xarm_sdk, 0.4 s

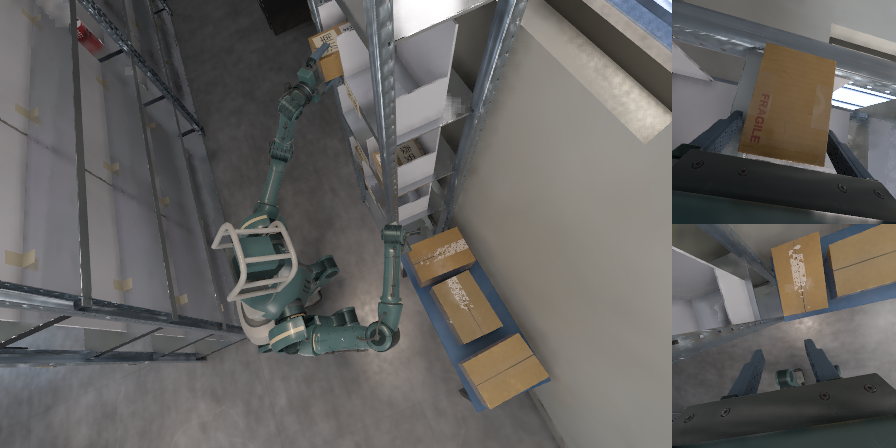R 520 -48 467, 21 17 -96, 1 -98 -17, 56. L 516 482 853, 84 54 0, -1 0 100, 110. Base. Camera 353 -407 1619, -2 41 -91, 92 -35 -19
right.set_servo_cartesian([520.0, -47.6, 467.4, -169.7, -11.8, -1.5])
right.set_gripper_position(433)
left.set_servo_cartesian([516.2, 482.3, 852.6, 89.8, 0.3, 122.9])
left.set_gripper_position(849)
base.move(0.0, 0.0, 0.0)

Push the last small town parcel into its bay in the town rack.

right.set_servo_cartesian([520.1, -47.6, 467.4, -169.7, -11.8, -1.5])
left.set_servo_cartesian([473.1, 458.7, 855.7, 89.7, 0.3, 122.1])
base.move(0.0, -0.1, 0.0)
